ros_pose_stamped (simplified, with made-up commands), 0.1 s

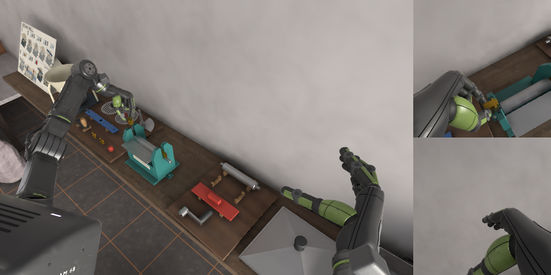R 434 -160 487, 38 90 -19, 91 -34 22, 96, tips 15 -12 123, 21 106 124, 4 106 125, -13 107 122, -28 104 102. L 493 564 187, -20 -32 -93, -98 4 20, 1, tips 16 -36 123, 16 -58 125, 7 -45 63, -10 -43 56, -22 -42 51. Camera 116 -229 837, 52 51 -68, 68 -73 -3
right_pose: {position: {x: 0.4345, y: -0.1598, z: 0.4874}, orientation: {x: -0.592, y: -0.497, z: -0.566, w: 0.287}}
right_gripper: {position: 0.0960}
right_thumb: {thumb_x: 0.0149, thumb_y: -0.0120, thumb_z: 0.1231}
right_index: {index_x: 0.0211, index_y: 0.1056, index_z: 0.1242}
right_middle: {middle_x: 0.0039, middle_y: 0.1063, middle_z: 0.1253}
right_ring: {ring_x: -0.0125, ring_y: 0.1067, ring_z: 0.1216}
right_little: {little_x: -0.0281, little_y: 0.1043, little_z: 0.1022}
left_pose: {position: {x: 0.4931, y: 0.5644, z: 0.1870}, orientation: {x: 0.690, y: -0.699, z: 0.043, w: 0.185}}
left_gripper: {position: 0.0006}
left_thumb: {thumb_x: 0.0158, thumb_y: -0.0360, thumb_z: 0.1234}
left_index: {index_x: 0.0161, index_y: -0.0583, index_z: 0.1247}
left_middle: {middle_x: 0.0068, middle_y: -0.0448, middle_z: 0.0632}
left_ring: {ring_x: -0.0103, ring_y: -0.0430, ring_z: 0.0562}
left_little: {little_x: -0.0219, little_y: -0.0415, little_z: 0.0513}

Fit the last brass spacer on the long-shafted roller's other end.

right_pose: {position: {x: 0.4350, y: -0.1600, z: 0.4872}, orientation: {x: -0.591, y: -0.497, z: -0.567, w: 0.287}}
left_pose: {position: {x: 0.4913, y: 0.5645, z: 0.1841}, orientation: {x: 0.700, y: -0.692, z: 0.061, w: 0.167}}
left_gripper: {position: 0.0000}
left_thumb: {thumb_x: 0.0172, thumb_y: -0.0451, thumb_z: 0.1203}
left_index: {index_x: 0.0178, index_y: -0.0476, index_z: 0.1208}
left_middle: {middle_x: 0.0068, middle_y: -0.0448, middle_z: 0.0631}
left_ring: {ring_x: -0.0106, ring_y: -0.0426, ring_z: 0.0557}
left_little: {little_x: -0.0212, little_y: -0.0407, little_z: 0.0520}
